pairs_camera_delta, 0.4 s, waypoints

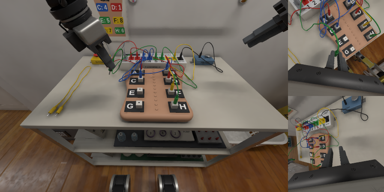R 362 -186 356, -44 32 84, 90 20 39, 20. L -106 -98 318, 25 50 83, 66 54 -52, 11. Base. Head 0 46. Camera 345, 0 -70 -72

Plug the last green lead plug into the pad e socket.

R: position x=+0 y=+0 z=+0 rotation rx=+0.1 ry=+0.0 rz=+0.0 | L: position x=+58 y=+5 z=+23 rotation rx=+11.7 ry=+17.2 rz=-5.4 grip=-10 | base forward=+0 left=+0 turn_left=+0.0
